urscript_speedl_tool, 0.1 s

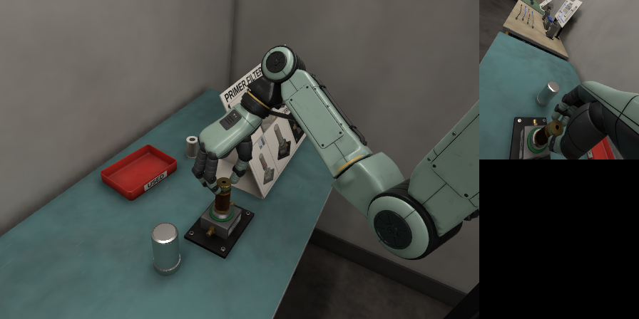R 7 485 525, 0 100 0, -88 0 -48, 28, tips 19 31 148, 32 79 150, 7 78 149, -14 52 68. Camera 636, 5 63 78, 100 -9 0

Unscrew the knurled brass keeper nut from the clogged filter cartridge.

speedl(in_tool([0.000, 0.000, 0.000, 0.00, 0.01, 1.59]), a=5)
rq_move(171)
set_thumb([0.000, 0.000, 0.000])
set_index([0.000, 0.000, 0.000])
set_middle([0.000, 0.000, 0.000])
set_ring([0.000, -0.011, 0.029])
